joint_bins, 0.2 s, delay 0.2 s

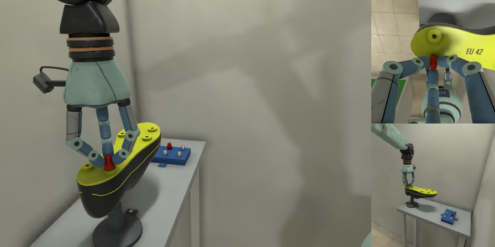R joints 1 15 82 0 71 126, 503 -9 190, 0 0 -100, -61 -80 0, 15, tips 0 -15 146, 14 9 147, -13 8 146. Torso joints 152. Base. Camera 349 329 368, 8 -94 -34, -100 -7 -3

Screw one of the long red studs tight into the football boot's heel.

128 128 128 128 128 37 33 128 128 128 129 128 128 128 128 128 128 128 128 128
